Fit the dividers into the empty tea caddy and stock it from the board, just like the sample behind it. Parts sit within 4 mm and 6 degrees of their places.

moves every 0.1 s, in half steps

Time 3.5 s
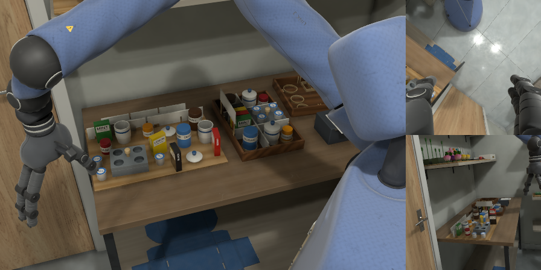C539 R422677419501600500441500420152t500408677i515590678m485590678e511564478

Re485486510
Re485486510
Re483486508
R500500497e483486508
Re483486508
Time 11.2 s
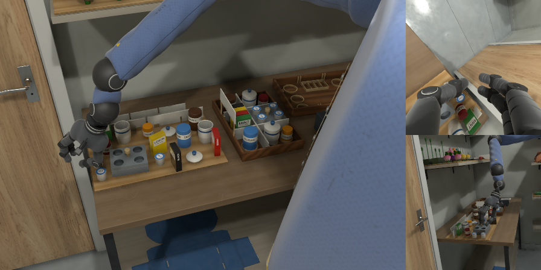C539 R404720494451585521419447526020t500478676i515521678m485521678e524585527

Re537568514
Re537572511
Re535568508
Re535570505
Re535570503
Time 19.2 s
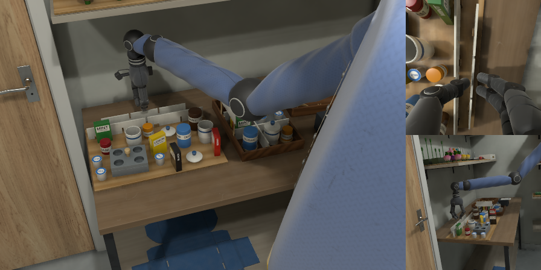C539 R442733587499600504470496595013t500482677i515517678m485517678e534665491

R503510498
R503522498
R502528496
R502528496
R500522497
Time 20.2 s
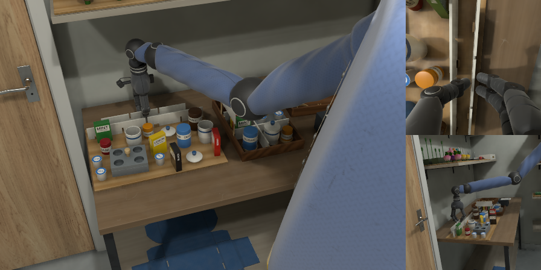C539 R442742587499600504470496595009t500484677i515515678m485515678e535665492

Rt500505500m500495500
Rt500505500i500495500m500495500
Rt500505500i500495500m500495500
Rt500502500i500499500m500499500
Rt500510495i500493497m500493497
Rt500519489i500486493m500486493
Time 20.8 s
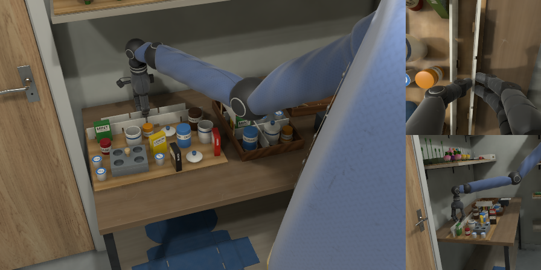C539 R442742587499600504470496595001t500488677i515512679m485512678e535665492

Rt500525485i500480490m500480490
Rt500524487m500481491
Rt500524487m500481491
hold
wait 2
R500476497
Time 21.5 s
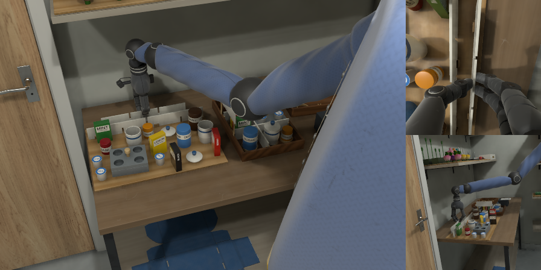C539 R442742587499600504470496595000t500490676i515511678m485511678e535665492

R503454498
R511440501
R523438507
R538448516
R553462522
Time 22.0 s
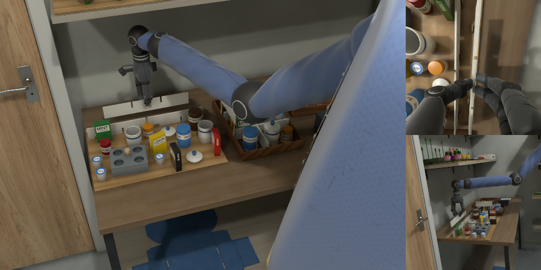C539 R447729589499600504470496595000t500490676i515511678m485511678e536667491

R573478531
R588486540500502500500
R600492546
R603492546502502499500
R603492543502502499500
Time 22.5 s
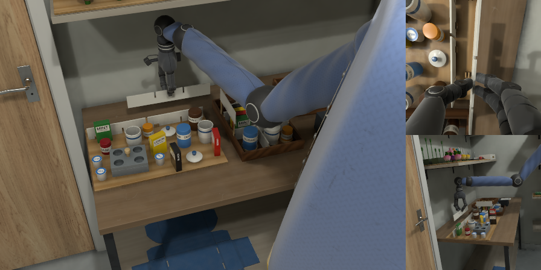C539 R469726600498600504471495596000t500490676i515511678m485511678e547673492

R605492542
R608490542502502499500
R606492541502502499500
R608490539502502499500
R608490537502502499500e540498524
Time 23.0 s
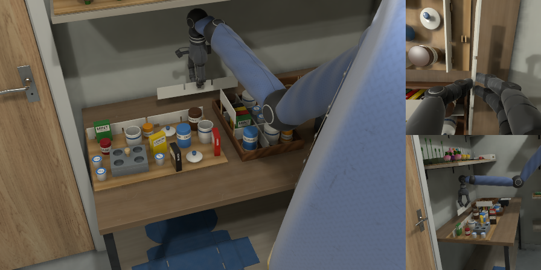C539 R494725610498600505472495596000t500490676i515511678m485511678e559677494

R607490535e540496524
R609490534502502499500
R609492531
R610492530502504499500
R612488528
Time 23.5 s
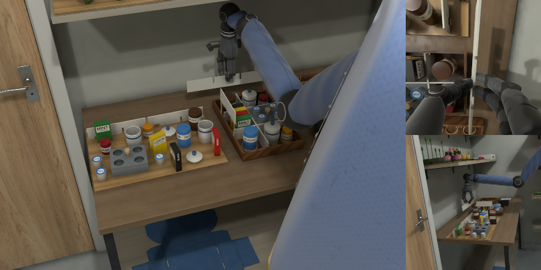C539 R526724621498600506474493596000t500490676i515511678m485511678e569679497

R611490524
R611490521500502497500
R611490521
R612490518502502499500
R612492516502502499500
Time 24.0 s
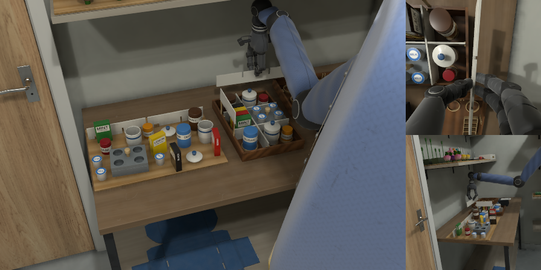C539 R555722628499600507476493597000t500490676i515511678m485511678e580680499

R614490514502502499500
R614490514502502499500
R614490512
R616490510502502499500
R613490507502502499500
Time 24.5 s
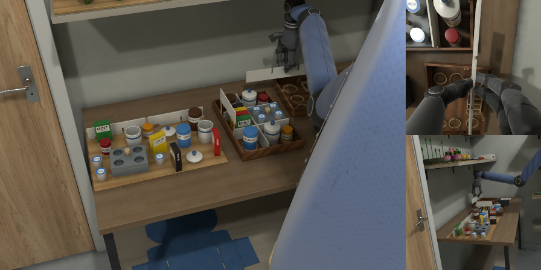C539 R585721632499600508478492597000t500490676i515511678m485511678e591680501

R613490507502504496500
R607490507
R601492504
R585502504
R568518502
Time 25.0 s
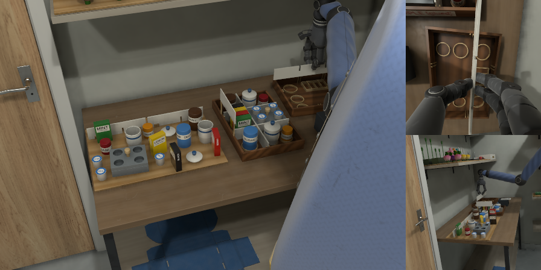C539 R612721634500600508479492597000t500490676i515511678m485511678e603679503

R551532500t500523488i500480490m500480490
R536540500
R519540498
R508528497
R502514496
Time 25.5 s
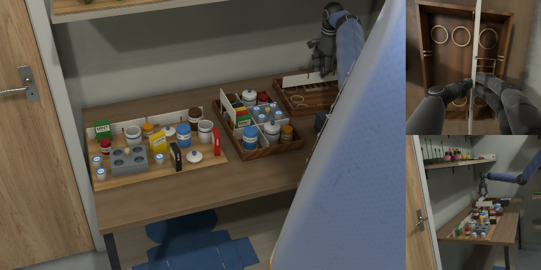C539 R620731635501600508479492597000t500489676i515511678m485510677e610679502

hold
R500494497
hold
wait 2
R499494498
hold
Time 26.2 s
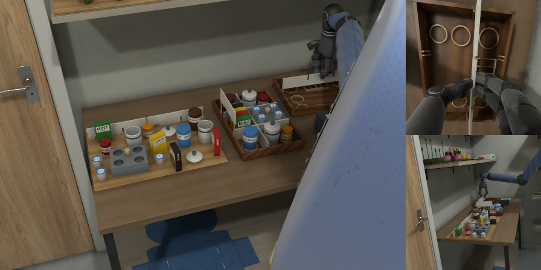C539 R621731635501600508479492597000t500489676i515511678m485510677e611680502

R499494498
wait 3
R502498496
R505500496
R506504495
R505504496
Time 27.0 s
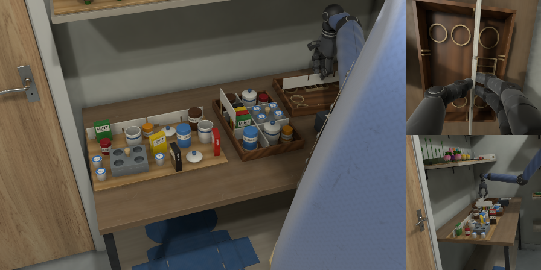C539 R621732635501600509479492597000t500489676i515511678m485510677e611680502

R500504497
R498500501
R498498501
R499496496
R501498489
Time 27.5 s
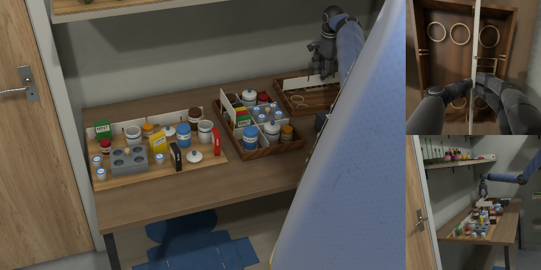C539 R621733635501600508479492597000t500489676i515510677m485511678e612679502

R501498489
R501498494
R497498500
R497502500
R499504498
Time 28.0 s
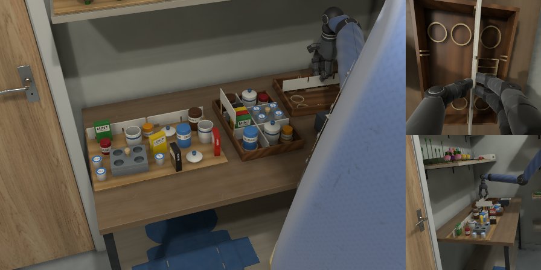C539 R621734635501600508479492597000t500489676i515511677m485510677e612680501

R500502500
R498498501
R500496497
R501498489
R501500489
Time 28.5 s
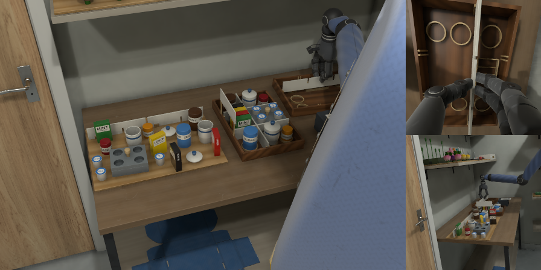C539 R621735635501600508479492597000t500489676i515511677m485510677e612680501

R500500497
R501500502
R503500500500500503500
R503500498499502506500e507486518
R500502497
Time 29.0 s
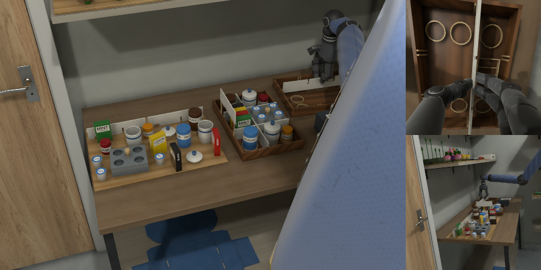C539 R621737635499600508480492598000t500489676i515510677m485510677e612680502

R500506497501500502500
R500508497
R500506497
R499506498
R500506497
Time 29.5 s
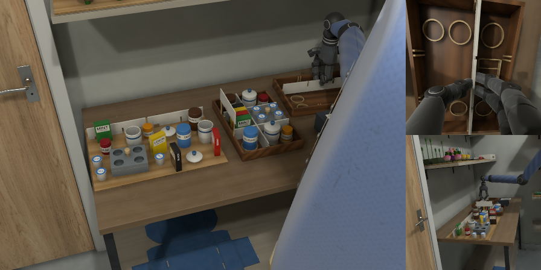C539 R621739635499600508480491598000t500489676i515510677m485510677e613680502

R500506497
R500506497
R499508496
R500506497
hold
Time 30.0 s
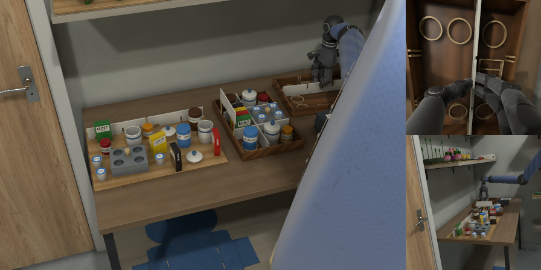C539 R621742635499600508480491598000t500489676i515510677m485510677e614680502

hold
Rt500518491i500484492m500484492
Rt500507497i500494497m500494497
Rt500499500i500501500m500501500
Rt500498500i500502500m500502500
Rt500497500i500503500m500503500
Rt500496500i500503500m500503500
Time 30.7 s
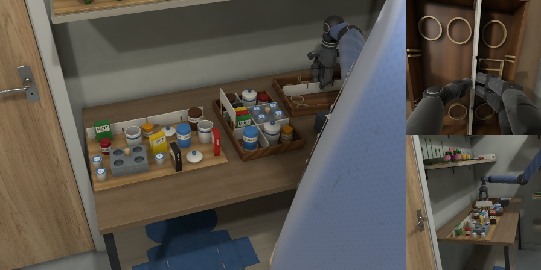C539 R621743635499600509480491598004t500486676i515513678m485513678e614680502

Ri500503500m500503500
Rt500497500
hold
Ri500501500m500501500
Rt500499500
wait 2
R495476497
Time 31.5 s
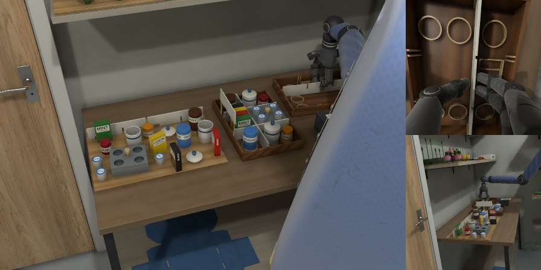C539 R621743635499600509480491598012t500482676i515517678m485516678e614680502

R488456497
R469442499
R450438499
R426446500
R408458499
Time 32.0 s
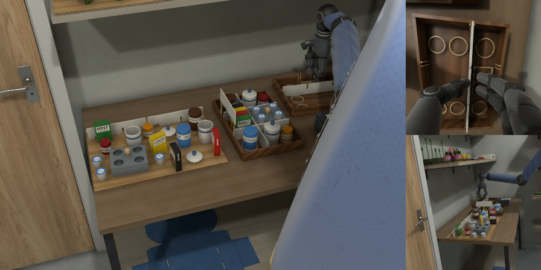C539 R611730635499600509480491598012t500482676i515517678m485517678e605680502

R395474499
R389486499498498501500
R385492497
R385494494500498500500
R387494493
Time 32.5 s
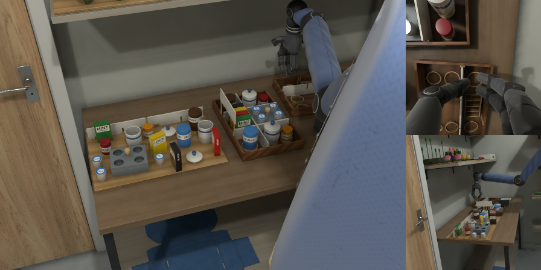C539 R582727635499600508479492597012t500482676i515517678m485517678e593679503

R387494490501498502500
R386494488500496503500
R385494487
R388494484
R387494480501498502500
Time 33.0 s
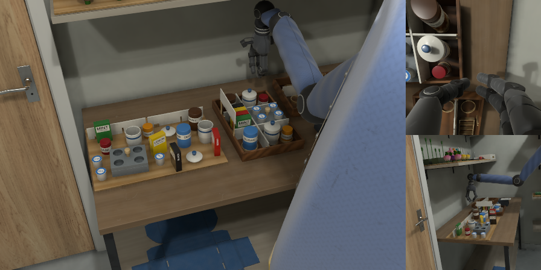C539 R552727633499600508477492597012t500482676i515517678m485517678e582677503

R389494476
R388494472500498500500
R390492468500498500500
R390494465
R393494462501498502500
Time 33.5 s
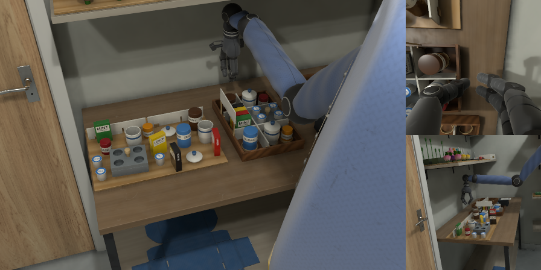C539 R523726626499600508476492597012t500482676i515517678m485517678e571676501

R392494458
R394494454501496502500
R396494450
R398494446
R400492444
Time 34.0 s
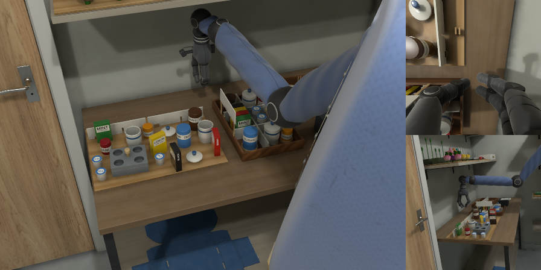C539 R495726614499600508473492596012t500482676i515517678m485517678e560676496

R400492442500498500500
R403494439
R405496435500498503500
R405494432500498503500
R405494432
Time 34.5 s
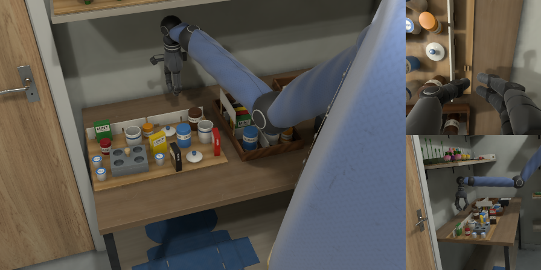C539 R470725598498600508472492596012t500482676i515517678m485517678e549676490

R407494431500498500500
R408494430500496500500
R411494430
R421500435
R432506444
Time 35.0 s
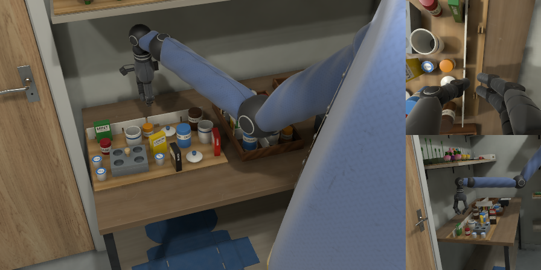C539 R446725581499600508470492595012t500482676i515517678m485517678e539675484

R447520455
R459532464
R477540477e491490505
R487534487e496490508
R498520494
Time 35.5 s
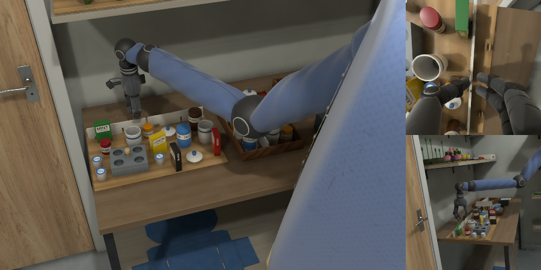C539 R436734573499600508470492595012t500482676i515517678m485517678e536673482

hold
hold
hold
R500496497501500502500
hold
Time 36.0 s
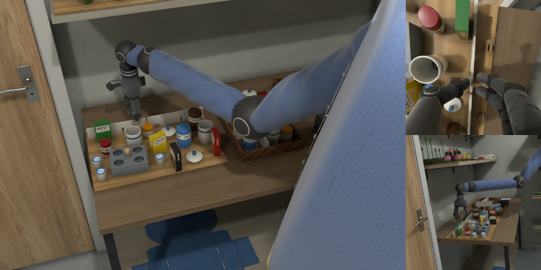C539 R436735573498600508470491595012t500482676i515517678m485517678e536674482

R500500497
R500504497
R502514496
R503522498
R502524499
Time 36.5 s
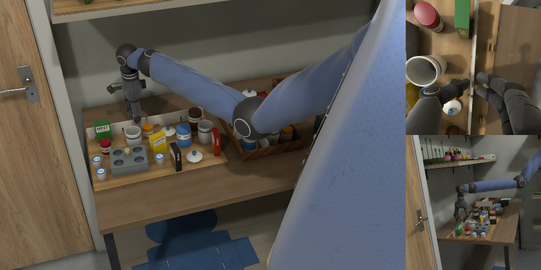C539 R436738573498600508470491595012t500482676i515517678m485517678e537674482

R500520497
R500514497
hold
R500496497
Rt500504500i500497500m500497500
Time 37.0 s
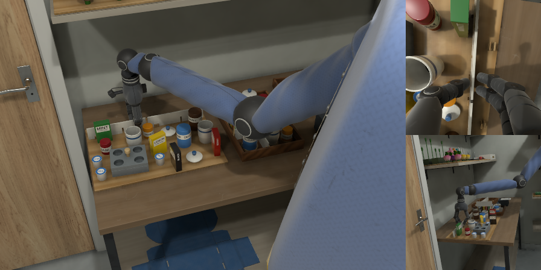C539 R436742573497600508471491595012t500482676i515517678m485517678e537674482

Ri500496500m500496500
Rt500504500i500496500
Rt500504500i500496500m500496500
Rt500504500i500496500m500496500
Rt500499500i500496500m500496500
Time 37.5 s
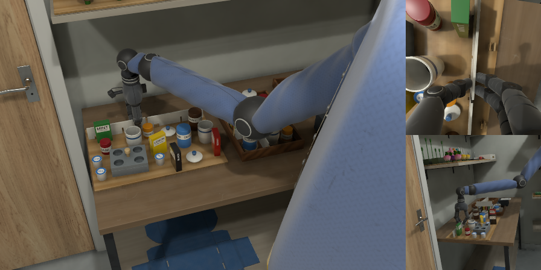C539 R436742573497600509471491595003t500487677i515512678m485512678e537674482

Rt500505498i500497499m500497499
Rt500515493i500490495m500491495
Rt500524487i500484492m500485492
Rt500524487i500483492m500483492
Ri500482492m500482492
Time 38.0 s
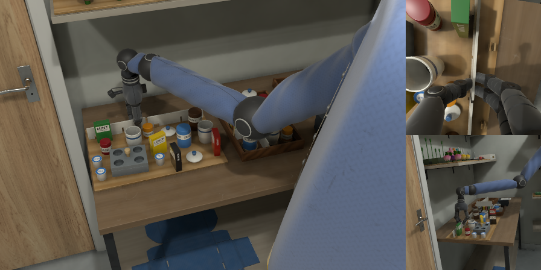C539 R436742573497600508471491595000t500489676i515510677m485510677e537674482

Rt500523488
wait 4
R502496496
hold
hold
hold
R500478497
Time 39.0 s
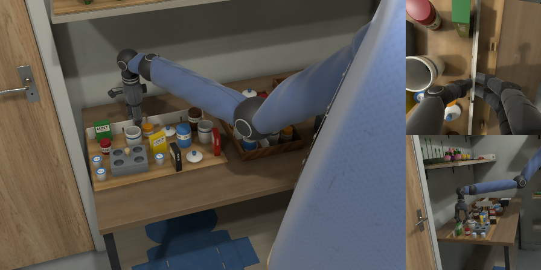C539 R437742573497600509471491595000t500489676i515510677m485510677e537674482

R500456497
R500430497
R504418499
R513416507
R527426514
